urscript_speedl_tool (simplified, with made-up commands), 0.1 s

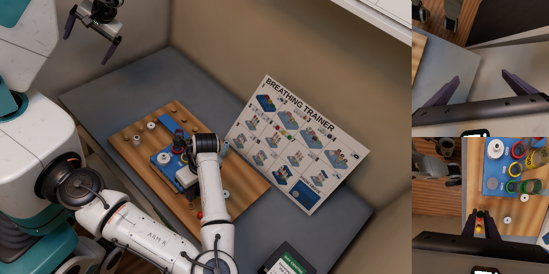R 88 885 463, 1 100 1, 77 -1 63, 22. L -301 722 894, -43 89 15, -86 -45 22, 128. Base. Camera 993, 11 78 61, 99 -14 0

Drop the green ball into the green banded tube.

right: speedl(in_tool([0.060, 0.057, -0.199, 0.00, 0.00, 0.00]), a=5)
right: rq_move(222)
left: speedl(in_tool([0.000, 0.000, 0.000, 0.00, 0.00, 0.00]), a=5)
left: rq_move(0)
set_base([0.000, 0.000, 0.00])
